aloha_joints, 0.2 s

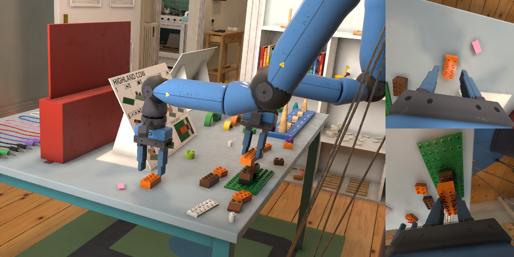R joints -33 -11 109 17 -87 -58, 318 17 91, 0 35 -94, -100 -3 -1, 31. L joints -2 18 69 0 -87 -85, 543 202 49, 0 0 -100, 100 6 0, 52. Torso joints 733. Base. Camera -66 1207 520, 42 -86 -29, -89 -46 7
[-0.028, 0.315, 1.207, 0.000, -1.522, -1.486, 0.55, -0.576, -0.195, 1.903, 0.297, -1.516, -1.017, 0.33, 0.733, 0.000, 0.000, 0.000]

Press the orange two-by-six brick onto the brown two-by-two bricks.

[-0.028, 0.315, 1.208, 0.000, -1.521, -1.486, 0.55, -0.578, -0.194, 1.859, 0.299, -1.489, -1.032, 0.00, 0.733, 0.000, 0.000, 0.000]
